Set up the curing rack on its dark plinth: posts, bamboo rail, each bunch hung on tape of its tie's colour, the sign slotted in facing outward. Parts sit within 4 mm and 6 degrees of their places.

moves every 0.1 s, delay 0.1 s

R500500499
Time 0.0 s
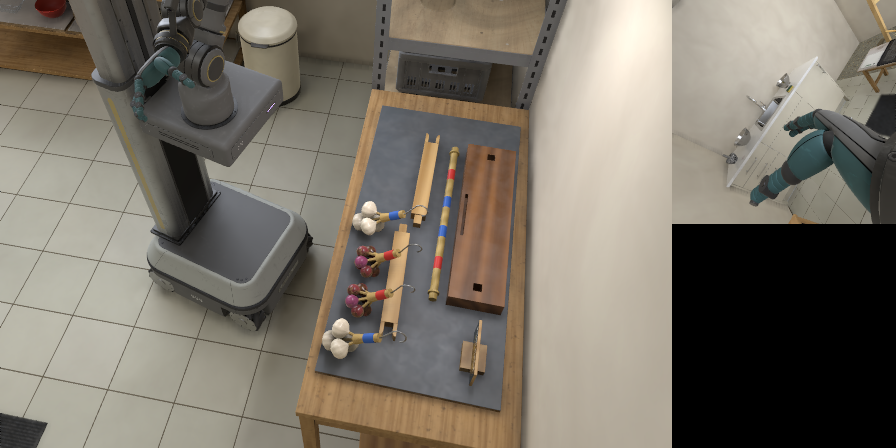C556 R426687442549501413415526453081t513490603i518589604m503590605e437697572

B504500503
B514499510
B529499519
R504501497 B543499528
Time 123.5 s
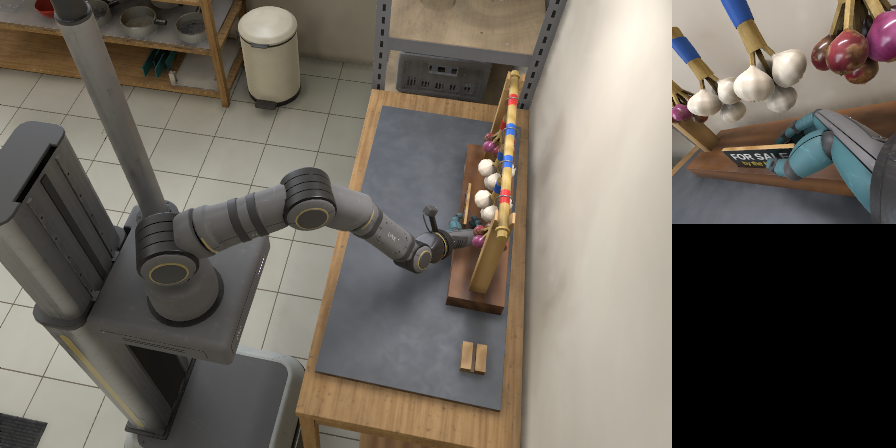C556 R573788450520539590595513473019t513524604i518555605m503555605e487710405

hold
hold
hold
hold
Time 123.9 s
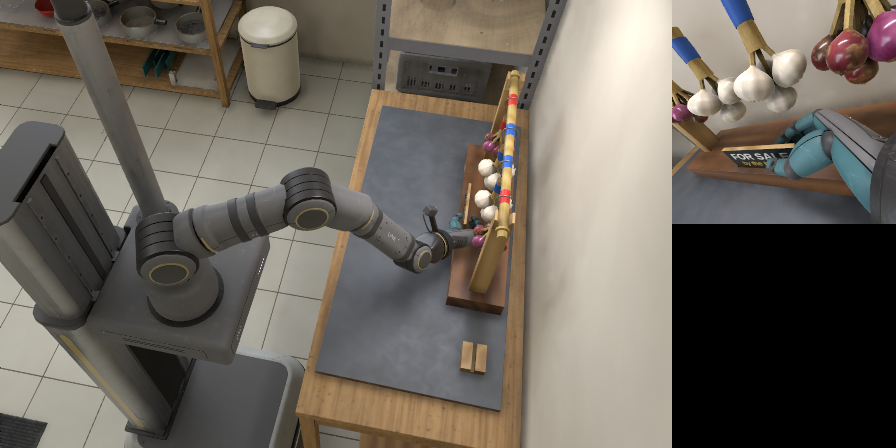C556 R573788450520539590595513473018t513524604i518554605m503555605e487710405

hold
R499498495
R498496491
R497493486
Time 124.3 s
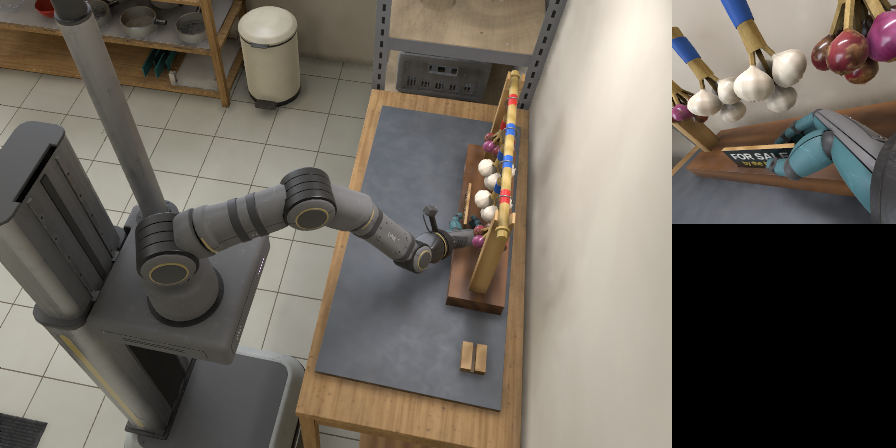C556 R573788450520539590595513473018t513524604i518554605m503555605e487710405

R495492483t500497500i500503500m500503500
R492490481t500492500i500509500m500508500
R489489482t500486500i500514500m500514500
R484488486t500487500i500513500m500513500
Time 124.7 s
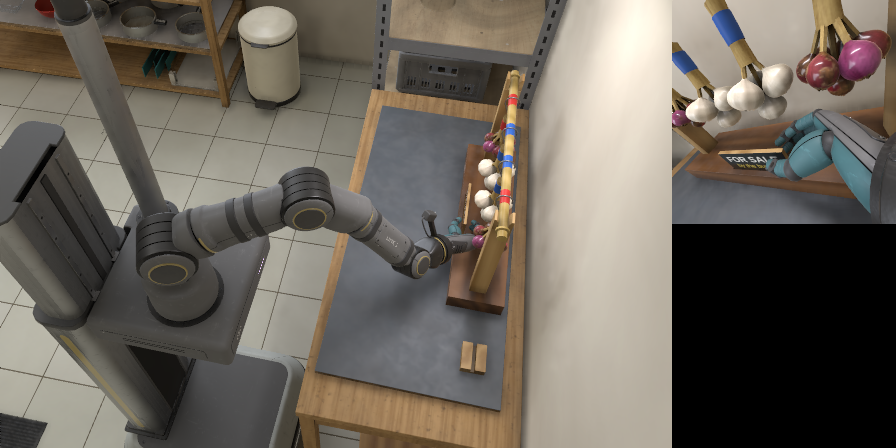C556 R571785445520539590595513473024t513521604i518557605m503558605e486706402

R479485492
R474480500
R472475507
R474474513
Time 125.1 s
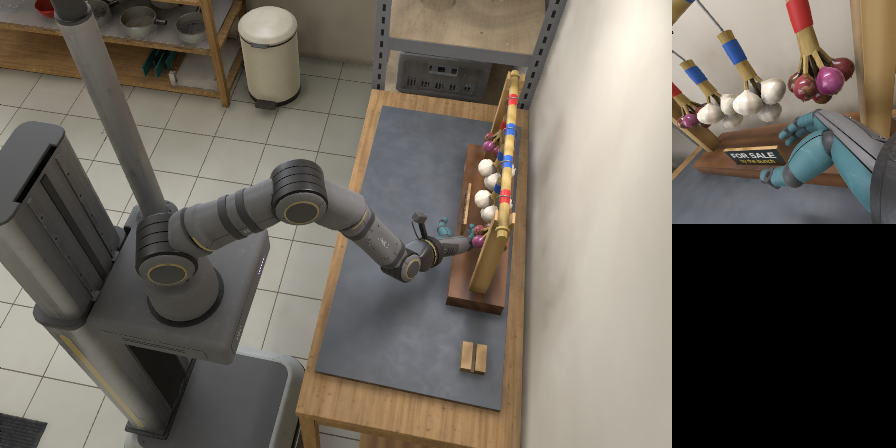C556 R565780441520539590595513473048t513509605i518570605m503570605e483699401

R478477514e483475508
R487485510e488485507
R494492505
hold
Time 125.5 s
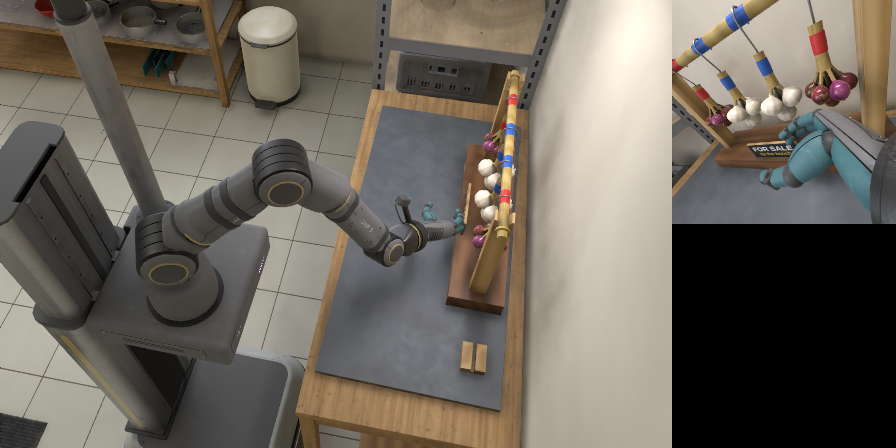C556 R557772446520539590595513473049t513508604i518570605m503570605e477689403

hold
hold
R499496500500504499500t500504500i500497500m500497500
R499491502501509498500t500506500i500495500m500495500
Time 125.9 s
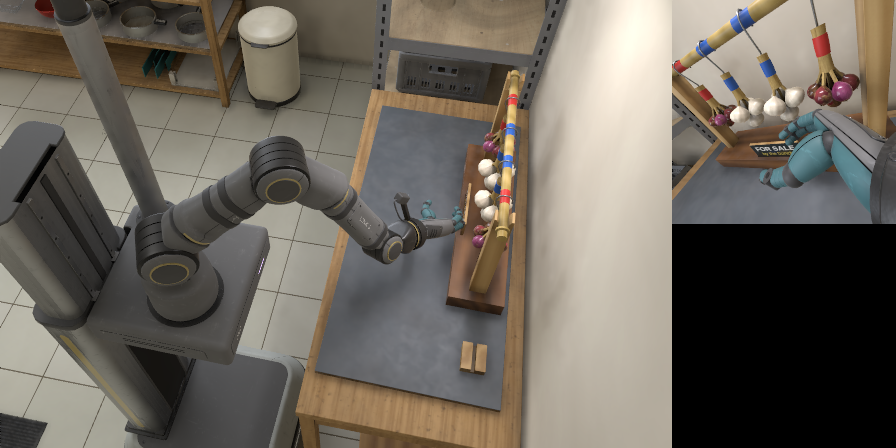C556 R557772446520539590595513473049t513509604i518570605m503570605e477689403

R498485504501514496500m500495500
R499482506501517495500t500501500i500499500m500499500
R499480506501520494500t500505500i500497500m500498500
R499480507501521494500t500501500i500498500m500498500
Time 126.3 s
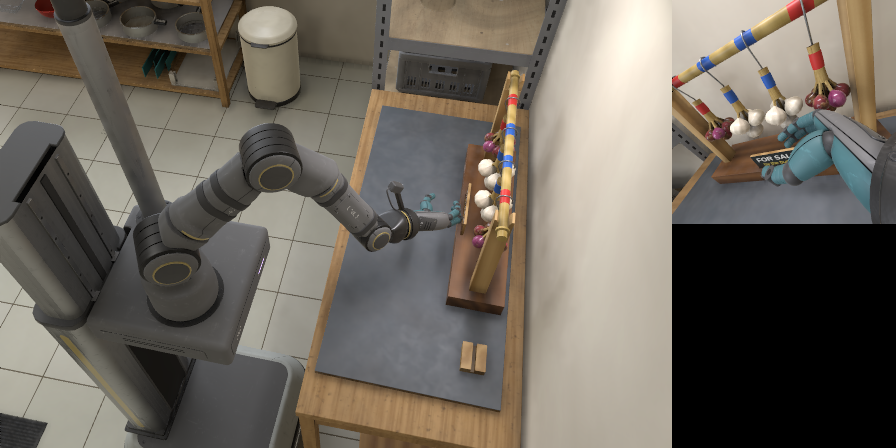C556 R557767448536537586590509458040t513513605i518566605m503566605e473686407

R499480507501522495500t500502500
R500480508501521495500
R501480508502522495500
R503480508502522494500
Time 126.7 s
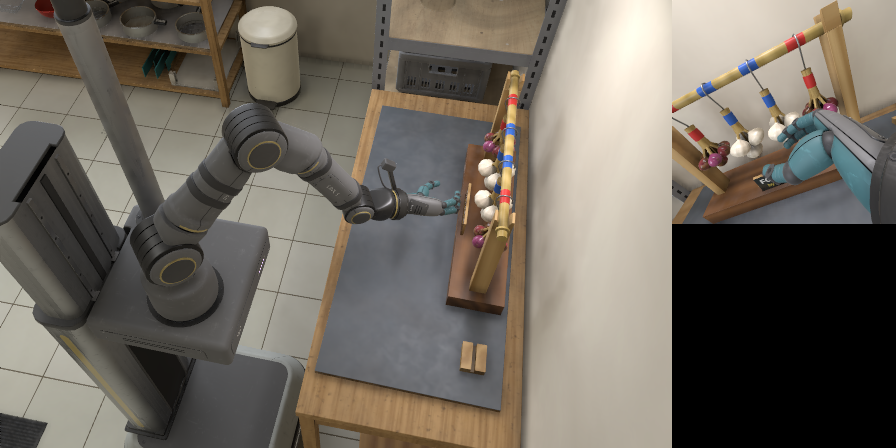C556 R557760450559533574577504437036t513515605i518564605m503564605e467683415

R505481509502522494500
R509482510501521494500
R515484514501521494500
R522486516501521495500
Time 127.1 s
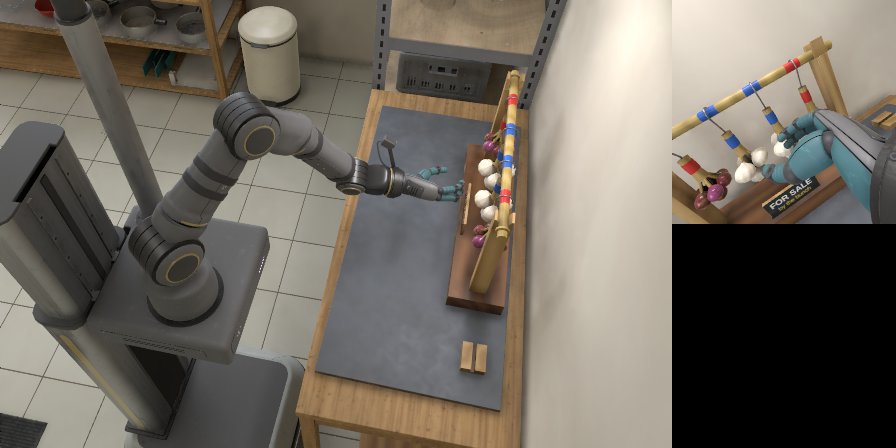C556 R560753454578527557559500419036t513515605i518564605m503564605e463684422

R532492519502518496500
R538496520502515497500
R539501518501510498500
R533503514
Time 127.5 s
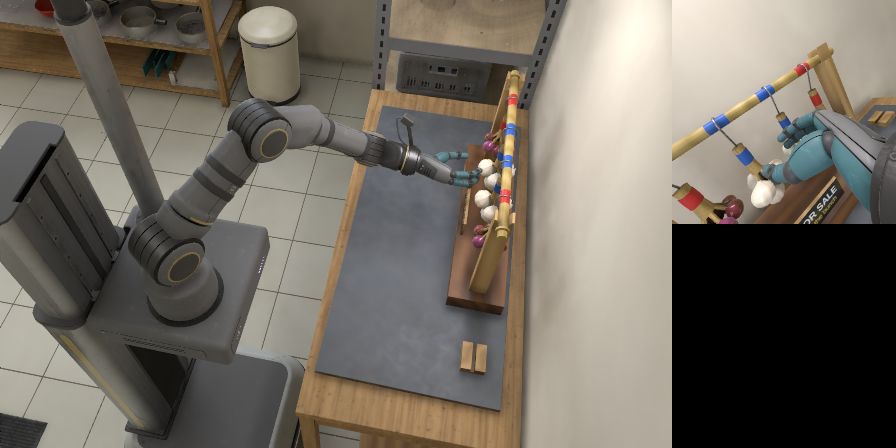C556 R569750459588523541543499409036t513515605i518564605m503564605e466693429

R522503507500502499500
hold
R503499500
hold
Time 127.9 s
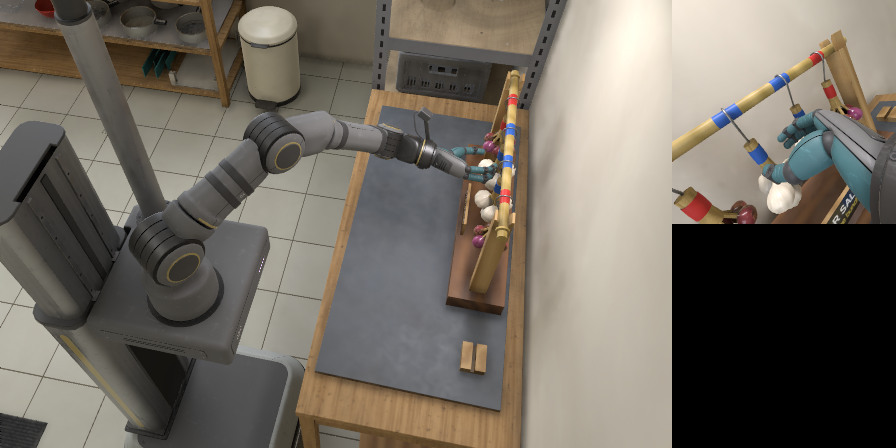C556 R579752463590522537538499407036t513515605i518564605m503564605e471703431

hold
R505500500t500502500i500498500m500498500
R509501502t500504500i500497500
R515503504501500500500t499501500i500498500
R518503506t500503500i500497500m500498500
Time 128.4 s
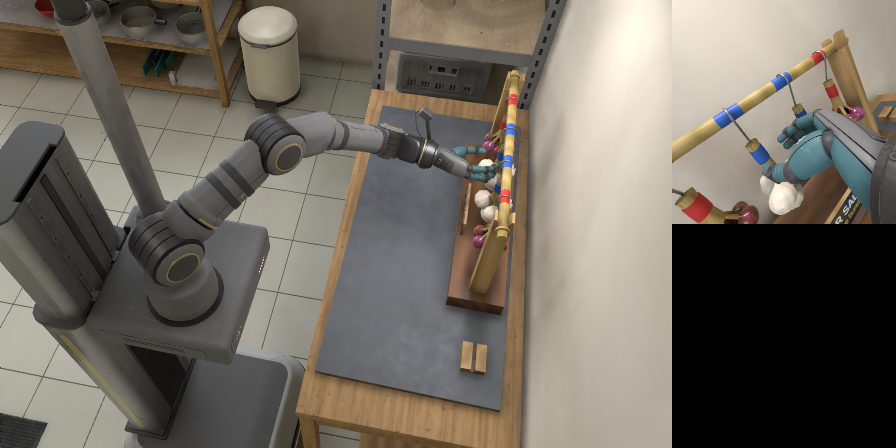C556 R580751463590521537538499407033t513517605i518562605m503563605e472705431

R518502506m500498500
R514502505t500505500i500495500m500495500
R509501502500501499500t500505500i500495500m500495500
Rt500505500i500494500m500495500
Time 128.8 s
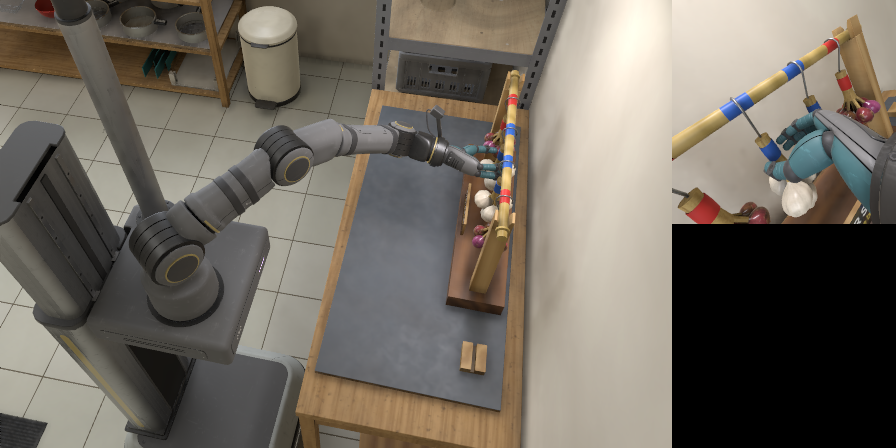C556 R586753466590521537538499407027t513520605i518559605m503560605e475713431

Rt500504500i500494500m500495500
Rt500504500i500494500m500495500
R499499499t499504500i500494500m500495500
Rt499500500i500499500m500494500
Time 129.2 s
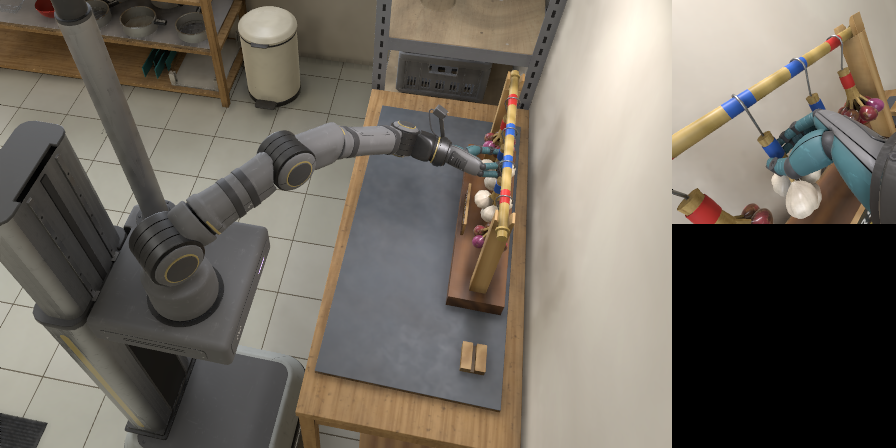C556 R587753466591521536537499407017t513525605i518553606m503554605e476715431

Rt500503499i500497499m500499499
Rt501508498i500495498m500499499
Rm500500499
Rm500498499
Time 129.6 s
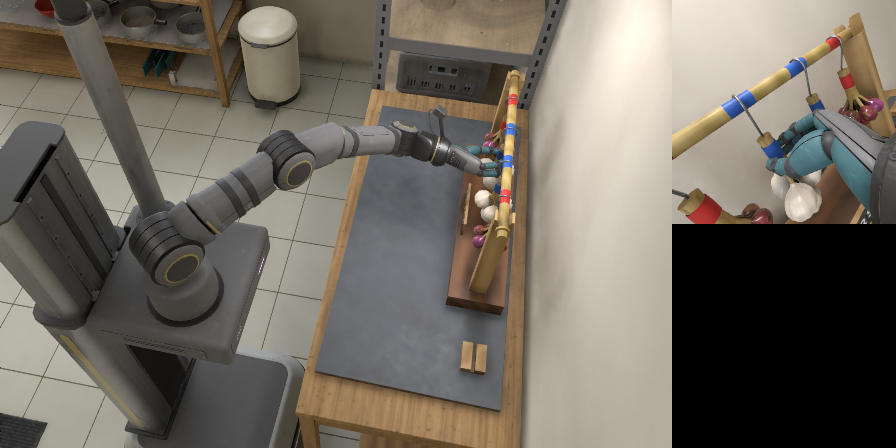C556 R587753466591521536537499407014t513524605i518551606m503552605e476715431

hold
hold
R500499499500502500500
R500499500500504500500
